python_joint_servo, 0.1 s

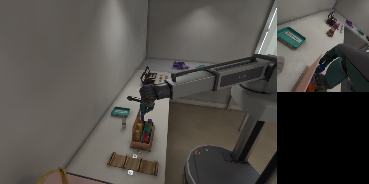R joints -27 83 204 -35 -96 121, 690 193 885, 12 -1 -99, -3 -100 1, 27, tips 15 26 122, 23 68 123, 7 68 123, -9 31 78, -18 32 69. Torso joints 670. Base. Camera 602 887 1391, 15 -88 -46, -98 -18 2
arm.servo_j([-0.466, 1.440, 0.204, -0.617, -1.676, 2.118])
arm.gripper.move(0.027)
arm.move_thumb(0.015, 0.026, 0.122)
arm.move_index(0.023, 0.068, 0.123)
arm.move_middle(0.007, 0.068, 0.123)
arm.move_ring(-0.009, 0.031, 0.078)
arm.move_little(-0.018, 0.032, 0.069)
torso.move(0.670)
base.move(0.000, 0.000, 0.000)

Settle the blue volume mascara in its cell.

arm.servo_j([-0.463, 1.441, 0.206, -0.611, -1.681, 2.109])
arm.gripper.move(0.026)
arm.move_thumb(0.015, 0.027, 0.122)
arm.move_ring(-0.009, 0.031, 0.077)
arm.move_little(-0.018, 0.032, 0.071)
